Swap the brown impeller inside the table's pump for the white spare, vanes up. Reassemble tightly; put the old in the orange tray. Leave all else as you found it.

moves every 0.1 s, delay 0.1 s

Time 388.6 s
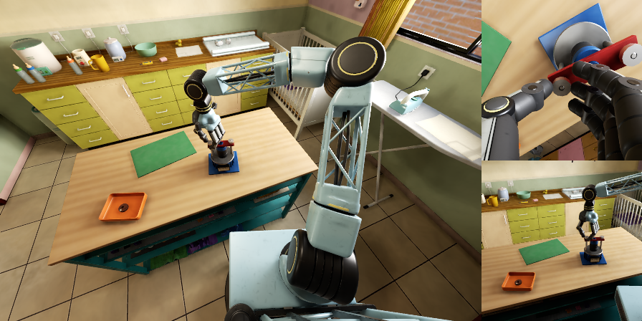C552 R460647395500600500592500461024t500476676i530521678m500523679r470521678e568551364

Rt500510496i500497499m500494498r500497499
R501500500500502500500t500510496i500496499m500493498r500496499
R501500500500511500500i500497499
R501499500500521500500t500510497i500497499m500491498r500496499e496491494
R501499500500534500500
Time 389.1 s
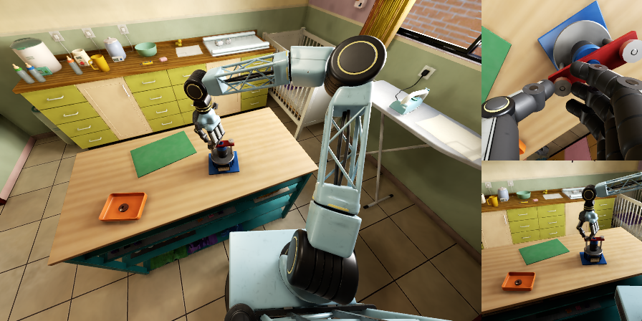C552 R460647395500600500588500452021t500478675i530519677m500522678r470518677e568550364

R501500499500543500500
R501500499500548500500t500510497i500498500m500490497
R501500499500548500500t500509497i500499500m500491497e487478483
R501500499500549500500t500508497r500501500
R501500499500550500500t500507498i500501500m500493498
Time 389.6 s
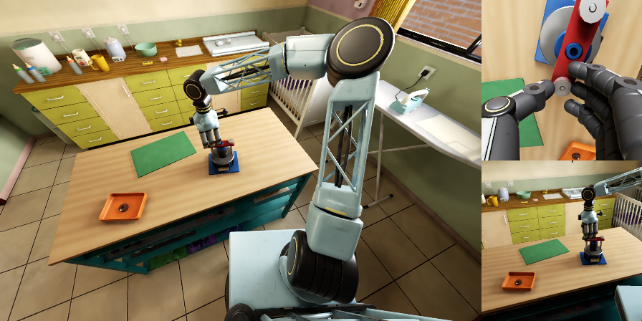C552 R460647395500600500529500404021t500478675i530516676m500522678r470515676e563541356

R501499499500551500500t500505499i500502501m500494499r500502501
R501499499500551501500m500493499e484481481
R500500499500550501500m500493498
R501500499500550500500t500505498i500501500m500494498r500501500
R500500499500550500500t500502499i500502500m500495498r500502500
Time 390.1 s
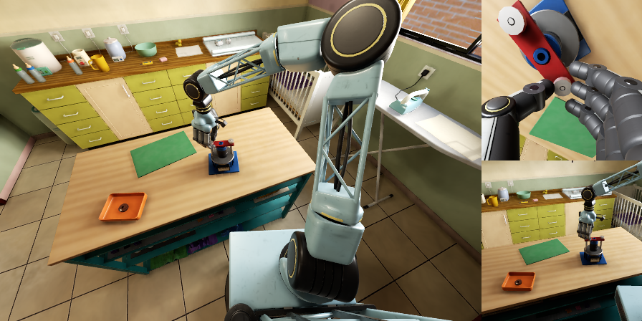C552 R460647395500600500443500418021t500478676i530518677m500522679r470517677e554530347

R500500499500550500500m500496499
R501500499500550500500m500495498e484488484
R500500500500550500500t500506498i500499500m500494498r500499500
R501500500500549500500t500508498i500498500m500492498r500498500
R500499499500549500500t500509497i500497499r500497499
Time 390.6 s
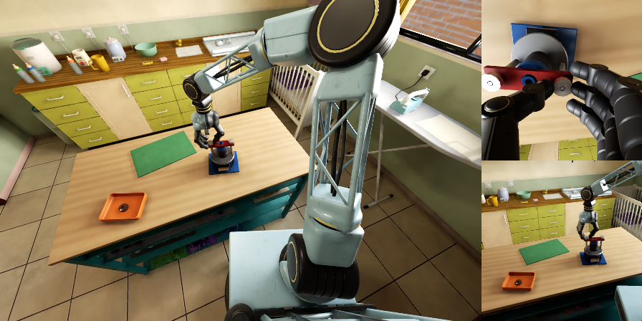C552 R461647395500600500400500494022t500478676i530519677m500523678r470518677e545523338

R500500499500550501500m500491497
R500500500500550501500t500506498i500499500m500492498r500499500
R500499500500548500500t500504499i500501501m500493498r500501501
R499500500500547500500e487495490
R500500500500547500500t500503499m500493498
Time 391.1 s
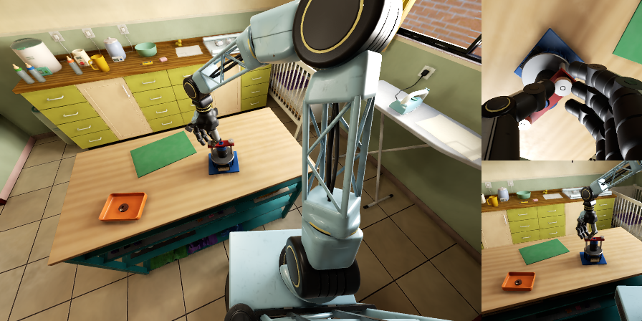C552 R461647395500600500432500573022t500478676i530518677m500523679r470517677e536518330

R500500500500548500500t500502499i500502500m500494498r500502500
R500500500500548500500t500501500m500495499
R500500500500547500500
R500500500500547500500t500503499m500494498
R500500499500548500500t500504499i500499500m500493498r500499500
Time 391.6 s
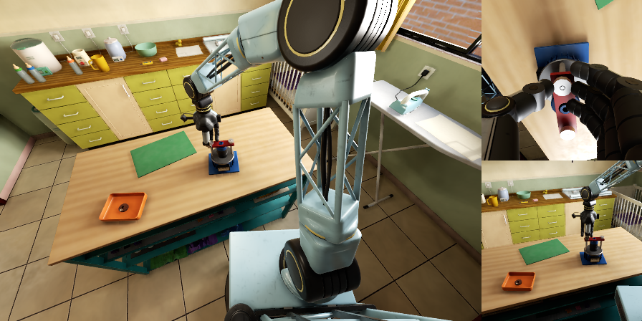C552 R460647395500600499511501599023t500477676i530520677m500523679r470519677e529516325

R500500499501548500500e491498492
R500500500501547500500t500504499
R500500500500547500500m500494498
R500500500500548500500t500503499i500501500r500501500
R500500500500548500500t500502499
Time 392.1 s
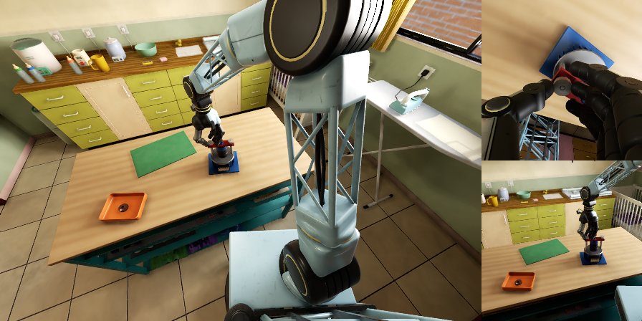C552 R460647395500600500583500556022t500478676i530519677m500523679r470518677e524515321

R501500500500547500500m500495498
R501500500500547500500m500494498
R500499500500548500500t500505499i500499500m500493498r500499500
R500499500500548500500t500507498i500498500m500493498r500498500
R500500500500546500500m500494498
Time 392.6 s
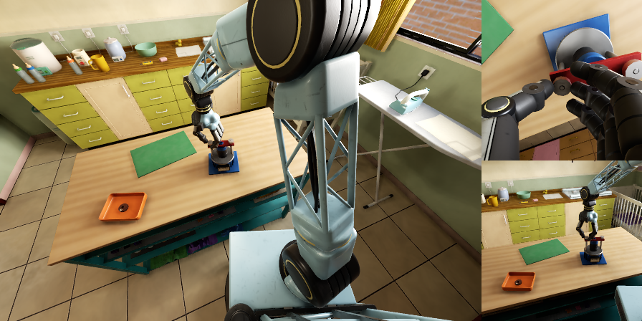C552 R460647395500600500596500473022t500477676i530519677m500522678r470518677e518515316

R500500500500537500500t500502499i500500499m500497499r500500499
R501500500500527500500t500499500i500502500m500500499r500502500
R501500499500515500500t500498500m500501500
Rt500498500i500503501r500503501
Rm500501500
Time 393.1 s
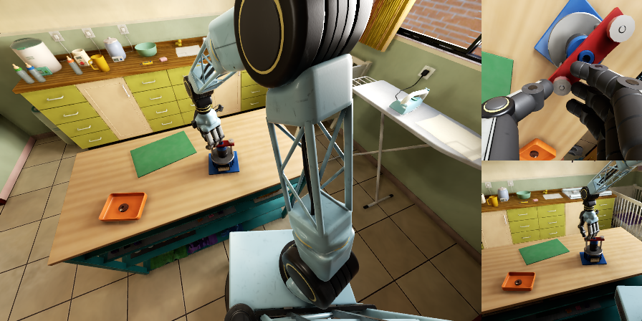C552 R460647395500600500571500430025t500476676i530520677m500523678r470519677e514515314

Rt500497500i500504500m500503500r500504500
Rt500495500i500505500m500504500r500506500
R500499500500495500500i500505500
R500499500500486500500r500504501
R500499500500474500500t500499500
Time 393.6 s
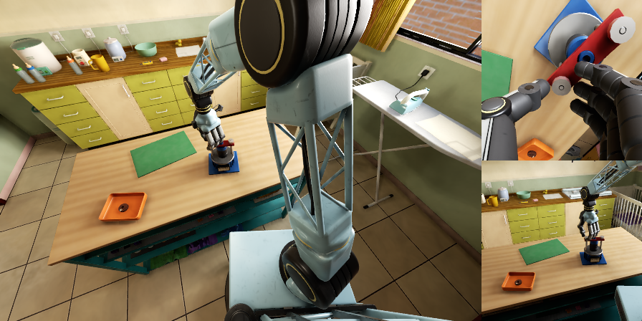C552 R460647395500600500575500433033t500471676i530526678m500527678r470525678e514514314

R500500500500463500500e511501508
R500500501500456500500r500501500
R501500501500454500500
R500499500500453500500
R500500499500453500500
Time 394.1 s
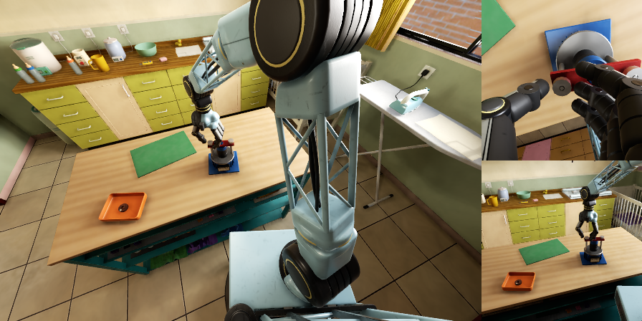C552 R460647395500600500600500499034t500470676i530527678m500527678r470527678e518515317

R501500500500454500500
R501500500500454500500
R500500499500454500500
R500500499500454500500e513501509
R501500500500459500500t500501500i500501501m500499500
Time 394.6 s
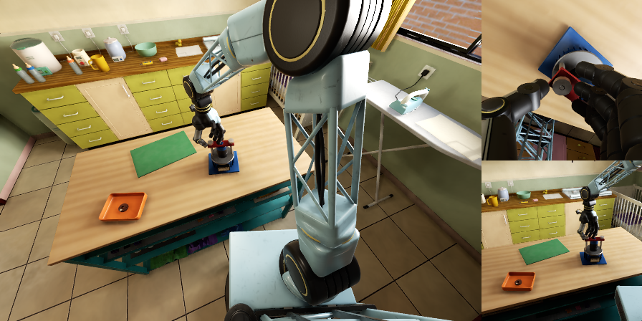C552 R460647395500600500568500574034t500470676i530527678m500527678r470527678e523515321

R501500501500469500500t500504499i500499500m500497499r500498499
R500500500500481500500t500502500i500499500m500498500r500498500
R500500500500492500500t500503500m500498500r500499500
Rt500507498i500497499m500496499r500497499
Rt500501500i500499500m500499500r500499500
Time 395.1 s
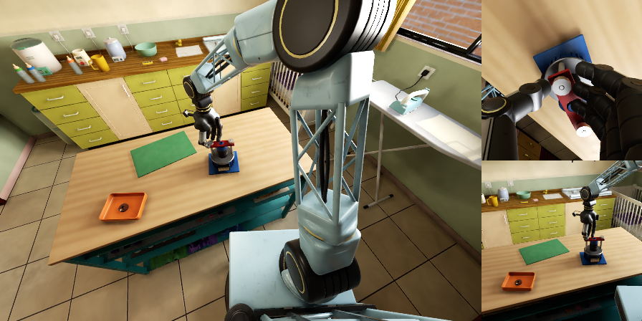C552 R461647395500600500533500594029t500473676i530526678m500525678r470526678e527516323

Rt500499500
R500500499502500499500i500498501r500498501
R500500499505501498500i500496500r500496500
R499500498505501498500i500495500r500495500
R499501499i500495500r500495500
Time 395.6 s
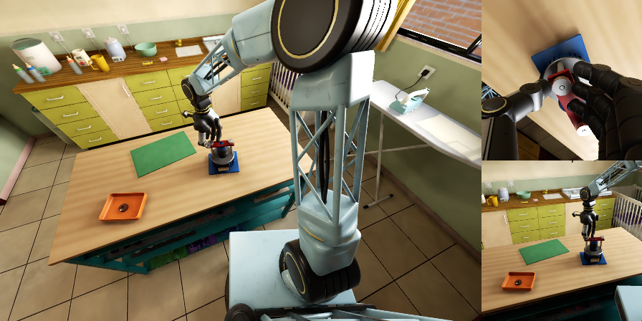C552 R460647395502600504534496594028t500473676i530523678m500524678r470522678e526515322

R500501500501501500500t500505498i500498499m500497499r500498499
R500501500t500515495i500494498m500491498r500494498
R500500499500501500500t500524491i500490496m500486496r500490496
R500500499500502500500t500524490i500490496m500485495r500490496
R501500501500504500500t500523490i500491497m500481494r500491497
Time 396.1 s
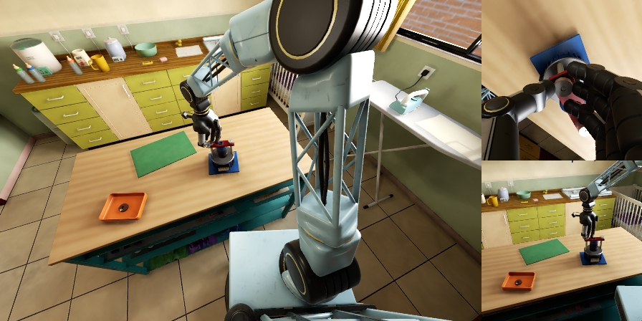C552 R460648395502600505536494593022t500480674i530513675m500525678r470512675e526515321

R501500501500506500500t500521491m500479494
R501500502500509500500t500519492
R501500502500512500500t500518493i500500501r500500501
R501500502500518500500t500515494i500501501m500480494r500502501
R501500502500525500500t500513495i500503501m500483495r500503501
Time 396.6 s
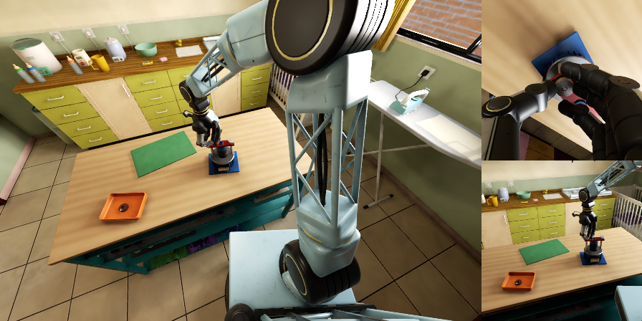C552 R460648394503600505550494586021t500481674i530507674m500525679r470506674e524515320

R501500502500531500500t500511496i500503502m500485496r500503502
R501500502500533500500t500509497i500504502m500486496r500503502
R501500502500530500500t500509497m500485495r500503501
R501500502500525500500t500507498i500503501m500488497r500503501
R501501501500517500500t500506498i500503501m500489497
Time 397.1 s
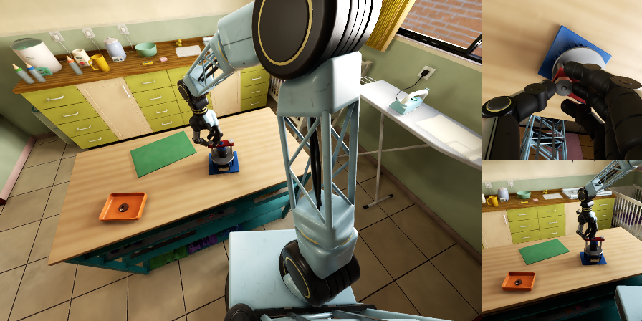C552 R460647395505600503586494551021t500480675i530511676m500524679r470511676e520515319

R501501501t500506498r500502501
Rt500505498m500490497r500502500
Ri500502500r500502500
Rt500505498
R501500501500504500500t500507498i500501500m500489497
R500500501500511500500t500509497i500498500r500498500
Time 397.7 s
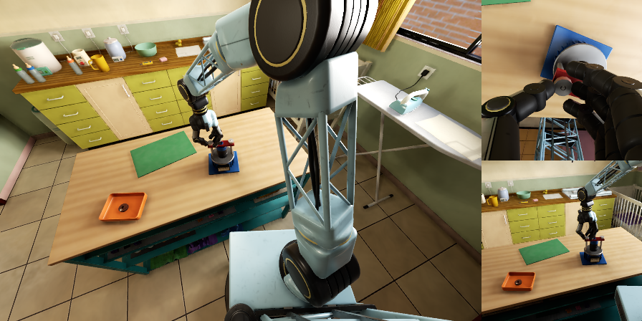C552 R460648395505600503591494542021t500479675i530514676m500523679r470514676e519515319

R500501501500517500500t500511496i500497499m500488496r500497499
R500501501500519500500
R500500501500515500500m500487496
Rt500509497
Rm500487496
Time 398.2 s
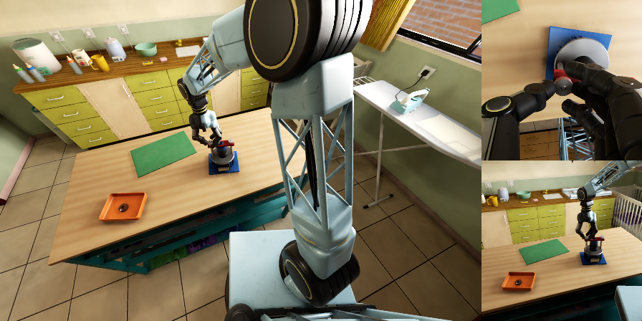C552 R460647395506600501598494518021t500480675i530512676m500524679r470511676e517516318

R501501500500501500500r500501500
Rt500508497
R500500500500505500500i500501501m500488496r500501501
R500500501500511500500
R500501501500516500500e499501502
R500501501500518500500
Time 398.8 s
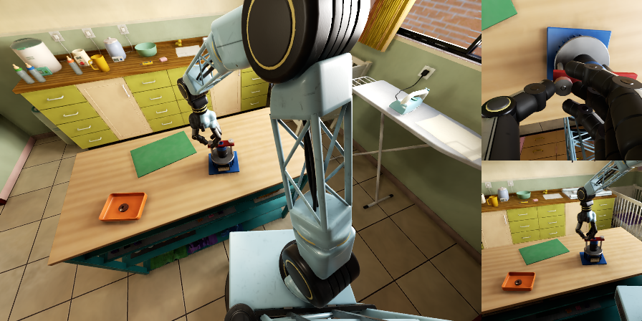C552 R460647395506600501599494510021t500479675i530513676m500523679r470513676e516516318

R501500500500515500500
R500500500500508500500t500508498
R501501500500503500500m500488497
Rm500489497
Rt500507498
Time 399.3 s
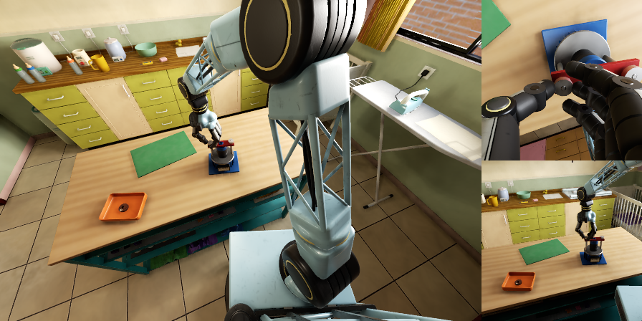C552 R460648395506600500599494492022t500479675i530513677m500524679r470513676e515516318

R501501500500505500500t500506498
R501501500500512500500i500501500r500501500
R501501501500517500500t500505498m500490497
R501501502500519500500
R501501502500515500500t500506498m500488496
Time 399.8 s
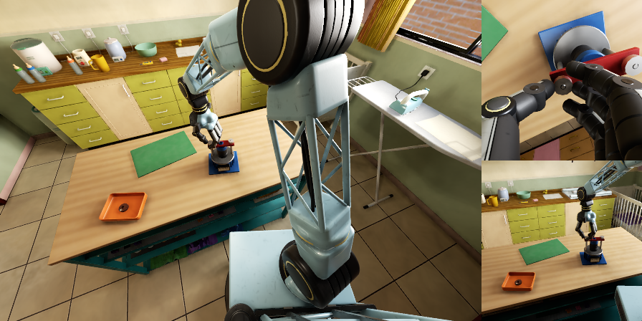C552 R460648395506600499597494475023t500478676i530514677m500524679r470513676e515516318

R501501502500508500500t500508498i500499500m500487496r500499500
Rt500509497
Rt500510497m500487496r500498500
Rt500509497r500499500
Rt500504499m500493498
Rt500499500m500499500r500501500
Ri500501500m500501500
Rt500499500i500502500r500502500
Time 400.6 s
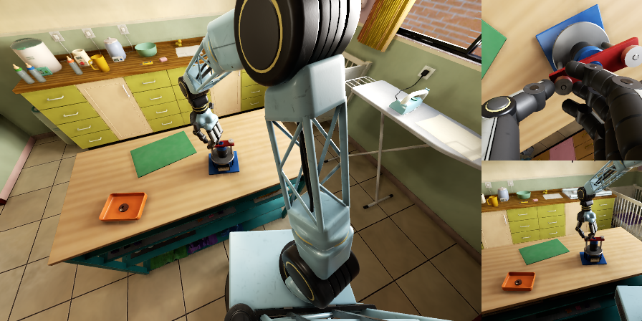C552 R460648395505600498594494465024t500478676i530513677m500525679r470512676e514516318

Rt500499500m500501500r500502500
Ri500502500m500501500r500503500
Rt500495499i500506500m500505499r500506500
Rt500491500i500512501m500506499r500512501
Rt500493500i500511501m500504499r500511501
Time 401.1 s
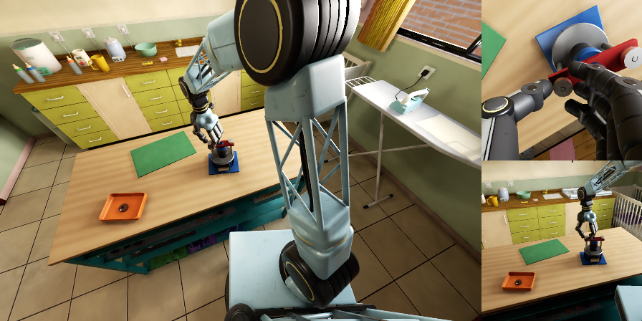C552 R460648395506600498594494465031t500474675i530518677m500528679r470517676e514516318

Rt500497500m500500499r500508501
Ri500504501m500498500r500504501
Rm500498500
hold
Rr500501500
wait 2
R501494500501500503500t500496500i500504500m500503500r500504500
R501488500502500506500t500493500i500507500m500507500r500507500
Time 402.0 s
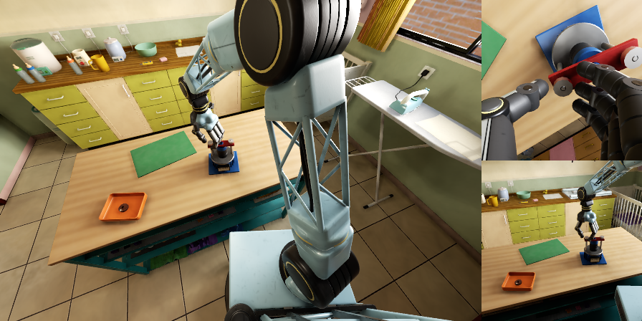C552 R460648395506600498594494465036t500469676i530528678m500529678r470528678e514516318

R502479499502499505500t500490500i500510500m500510500r500510500
R501471498501498502500t500489500i500511500m500511500r500511500
R501462497500493500500t500489500i500511500m500511500r500511500
R504456494500486500500t500492500
R509457488500479500500
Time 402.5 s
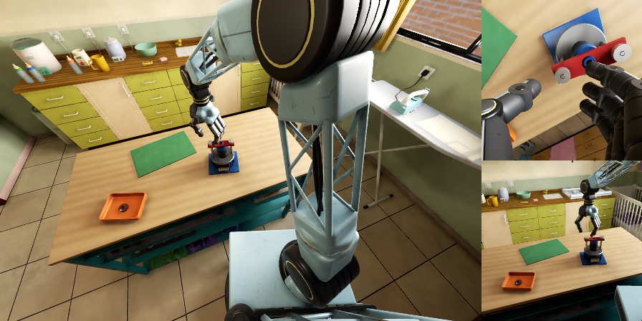C552 R460636395500600500595500470061t500457676i530541678m500541678r470541678e520512311

R513462482500473500500
R516472476499471499500
R519483473499471499500
R518494473499472500500
R516501476500475500500
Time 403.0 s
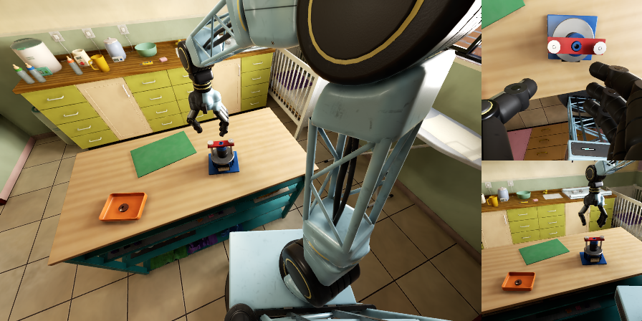C552 R467619385500600500599500515069t500453676i530545678m500545678r470545678e529505298

R512505482500482499500
R508506488499489499500
R504504495499495500500
hold
hold
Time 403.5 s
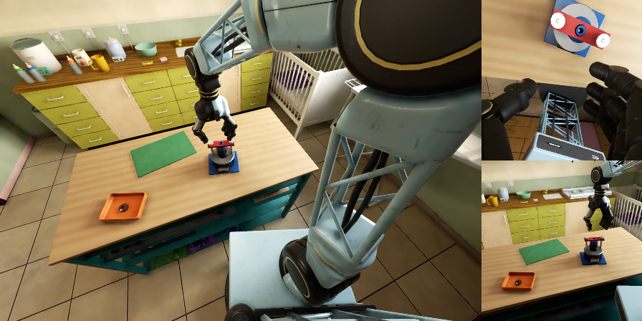C552 R473620377500600500590500543069t500453676i530545678m500545678r470545678e534503290

hold
hold
hold
hold
hold
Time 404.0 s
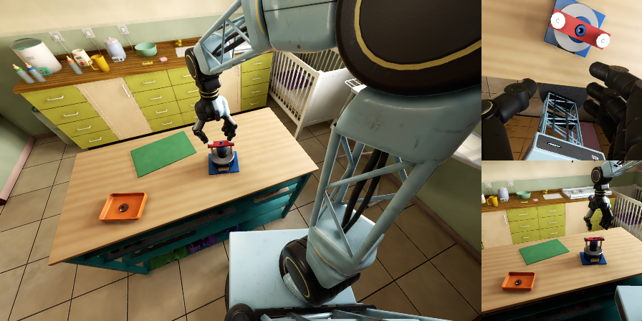C552 R472620377500600500590500543069t500453676i530545678m500545678r470545678e534503291

hold
hold
hold
hold
hold
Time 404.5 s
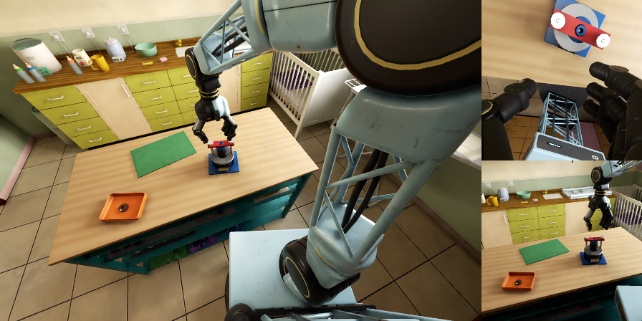C552 R472620377500600500590500543069t500453676i530545678m500545678r470545678e534503291

done
